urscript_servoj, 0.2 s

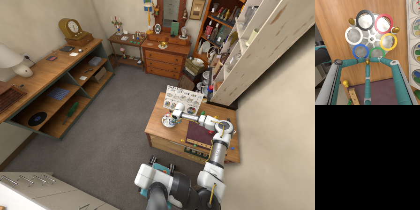R joints 92 15 -117 94 89 -63 119, 565 17 892, 0 0 -100, 76 -65 0, 17, tips 0 -15 199, 13 8 200, -12 8 199. Torso joints 459. Base. Camera 46 21 1971, 51 20 -84, 37 -93 0
servoj([1.6034, 0.2598, -2.0443, 1.6386, 1.5592, -1.1032, 2.0779])
rq_move(231)
set_thumb([0.000, -0.015, 0.199])
set_index([0.013, 0.008, 0.200])
set_middle([-0.012, 0.008, 0.199])
set_torso([0.459])
set_base([0.000, 0.000, 0.0000])

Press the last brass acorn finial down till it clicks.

rq_move(217)
set_thumb([0.000, -0.019, 0.199])
set_index([0.017, 0.010, 0.200])
set_middle([-0.016, 0.010, 0.199])
